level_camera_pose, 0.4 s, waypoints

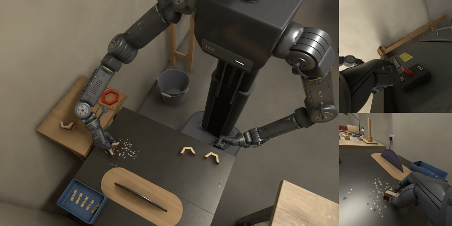R -262 949 378, 50 87 0, 8 -5 -100, 0, tips 13 32 104, 14 48 105, 5 37 56, -8 34 51, -18 33 46. L 195 1058 377, -66 26 -70, 72 0 -69, 0, tips 28 -65 79, 24 -92 102, 4 -33 53, -8 -31 49, -19 -31 46. Base. Camera 1878, -2 87 49, 100 2 0
R435737344550587500508495400000t500500500i500500500m500500500r500500500l500500500 L549764344434526430572500431000t500500500i500500500m500500500r500500500l500500500 B500500500

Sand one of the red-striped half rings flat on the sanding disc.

R435733344550587499505495400000t501512495i502488495m500501497r500501497l500500499 Lt500499500r500499500l501501500
